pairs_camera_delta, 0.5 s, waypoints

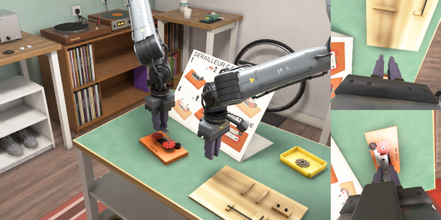R -19 56 1149, -1 87 49, -81 29 -52, 21. L 146 136 1008, -1 87 49, -73 33 -60, 16. Base. Camera 1539, 0 -87 -49

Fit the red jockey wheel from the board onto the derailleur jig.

R: position x=+18 y=+24 z=-20 rotation rx=-0.1 ry=-0.1 rz=+0.1 grip=-21 | L: position x=+97 y=+50 z=-72 rotation rx=+0.5 ry=-1.7 rz=-1.0 | base forward=+0 left=+0 turn_left=+0.0
